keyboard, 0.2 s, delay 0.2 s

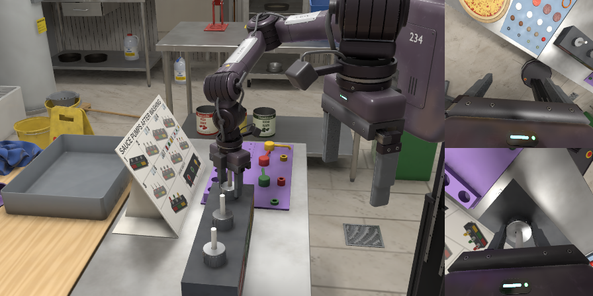R 9 664 1116, 0 100 0, 67 0 -74, 50. L 164 305 546, 0 100 0, -29 0 96, 110. Base. Camera 1601, -1 44 90, 100 2 0

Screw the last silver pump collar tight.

R> d1 s1 e7 x10
